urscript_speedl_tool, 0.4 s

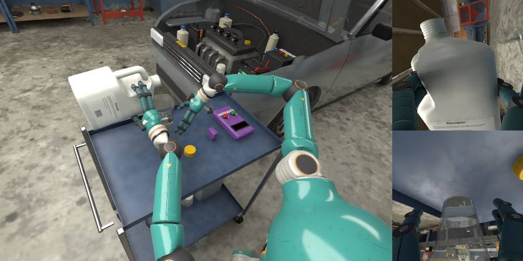R -7 608 677, -57 82 -2, 4 0 -100, 126, tips 0 -75 145, 12 74 146, -12 74 146. L -163 452 584, -59 -18 79, -27 96 2, 112, tips 0 75 141, 12 -59 149, -12 -50 148. Camera 676, 7 70 71, 99 -10 0

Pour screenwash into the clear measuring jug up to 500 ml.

speedl(in_tool([0.000, 0.000, 0.000, 0.00, 0.00, 0.00]), a=5) # right
rq_move(1) # right
set_thumb([0.000, 0.000, 0.000]) # right
set_index([0.000, 0.000, 0.000]) # right
set_middle([0.000, 0.000, 0.000]) # right
speedl(in_tool([0.004, 0.002, 0.000, 0.10, 0.01, 0.21]), a=5) # left
rq_move(58) # left
set_thumb([0.000, 0.000, 0.000]) # left
set_index([0.000, 0.000, 0.000]) # left
set_middle([0.000, 0.000, 0.000]) # left
